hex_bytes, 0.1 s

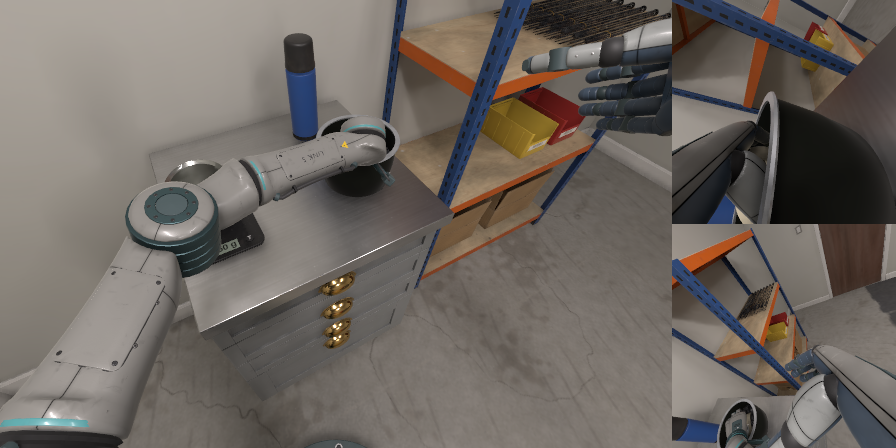R 234 154 321, -52 48 71, 85 35 39, 93, tips 15 -10 122, 21 103 119, 4 105 123, -13 105 119, -28 101 98. L 51 501 636, -35 84 42, -56 17 -81, 71, tips 10 -5 123, 20 -92 122, 3 -90 123, -13 -91 119, -28 -88 104. Camera 572, 0 77 64, 100 0 0

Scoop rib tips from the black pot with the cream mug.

8008008008008008000008008008008008008008008008008008008008008008008178027FE8078B97CD679800800800800800800800800800800800800800800800
